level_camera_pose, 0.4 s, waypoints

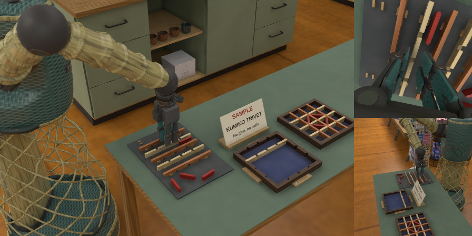R -59 929 1150, 1 100 0, 57 0 -82, 23. Base. Camera 982, -2 59 81, 100 3 0
R485732537501600500557500418023 B500500500

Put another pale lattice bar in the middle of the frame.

R485739537
